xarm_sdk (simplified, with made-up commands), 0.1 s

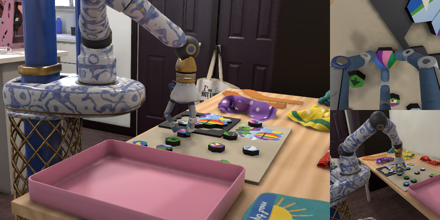R 416 -183 33, 1 0 -100, 99 13 1, 38, tips 0 -27 147, 24 14 147, -22 13 147. Base. Camera 565 -1330 382, -18 95 -24, 98 19 3
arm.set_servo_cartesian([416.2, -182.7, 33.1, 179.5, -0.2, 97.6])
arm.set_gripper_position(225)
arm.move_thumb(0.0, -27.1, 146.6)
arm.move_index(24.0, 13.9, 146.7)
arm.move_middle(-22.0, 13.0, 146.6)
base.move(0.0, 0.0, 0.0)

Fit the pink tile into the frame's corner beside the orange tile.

arm.set_servo_cartesian([416.1, -182.6, 32.6, 179.5, -0.2, 97.6])
arm.set_gripper_position(128)
arm.move_thumb(0.0, -19.6, 144.7)
arm.move_index(15.5, 8.9, 143.7)
arm.move_middle(-16.8, 9.5, 144.4)
base.move(-0.1, 0.2, 0.0)
